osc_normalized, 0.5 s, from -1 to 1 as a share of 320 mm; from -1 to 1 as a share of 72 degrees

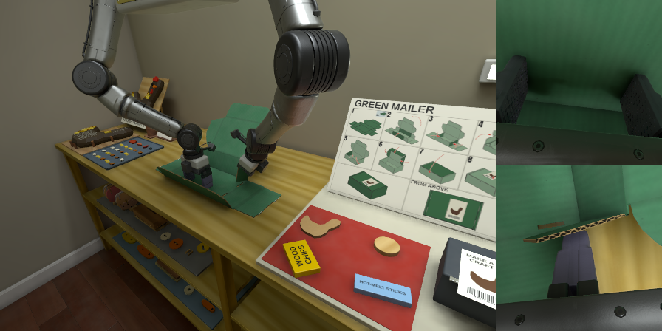R 68 -140 63, 29 51 -81, 96 -13 26, 0. L -13 32 15, 0 0 -100, -12 -99 0, 90. Base. Camera -560 -604 478, 72 53 -45, 56 -82 -7

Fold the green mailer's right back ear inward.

[0.019, 0.145, -0.014, 0.000, 0.000, 0.000, 1.00, 0.000, 0.000, 0.000, 0.000, 0.000, 0.000, -0.91, 0.000, 0.000, 0.000]
